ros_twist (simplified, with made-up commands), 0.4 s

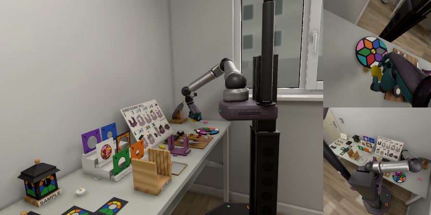R 312 -328 88, 23 -23 -94, -81 49 -32, 20, tips 17 23 107, 17 70 108, 6 45 63, -10 43 55, -22 42 51. Base. Camera 277 1243 485, 18 -97 -18, -98 -17 -6

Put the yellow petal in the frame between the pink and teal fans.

twist: {linear: {x: -0.079, y: 0.044, z: -0.001}, angular: {x: 0.00, y: 0.36, z: 0.64}}
gripper: {position: 0.004}
thumb: {thumb_x: 0.000, thumb_y: 0.000, thumb_z: 0.000}
index: {index_x: 0.000, index_y: 0.000, index_z: 0.000}
middle: {middle_x: 0.000, middle_y: 0.000, middle_z: 0.000}
ring: {ring_x: 0.000, ring_y: 0.000, ring_z: 0.000}
little: {little_x: 0.000, little_y: 0.000, little_z: 0.000}
cmd_vel: {linear: {x: 0.000, y: 0.000}, angular: {z: 0.000}}
